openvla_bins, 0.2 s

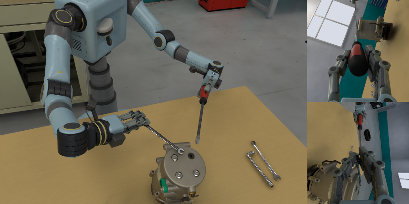R -31 56 761, 71 -15 69, 41 -70 -59, 5. L 206 -36 1015, -37 51 -77, -30 73 62, 30. Camera 824, 1 -76 -65

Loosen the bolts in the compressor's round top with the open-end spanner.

128 134 127 130 128 130 0 128 128 128 128 128 128 2
